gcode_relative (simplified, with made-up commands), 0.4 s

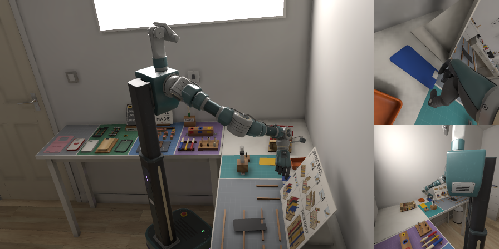R 368 -572 20, -7 6 -100, -68 -73 0, 30, tips 16 15 107, 16 78 108, 6 44 74, -10 40 66, -21 39 59. Base. Camera -796 -1478 1115, 49 74 -46, 80 -59 -11

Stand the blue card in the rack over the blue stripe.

G91 G1 X-0.8 Y0.4 Z-5.7 A0.0 B0.0 C0.0 S30.1
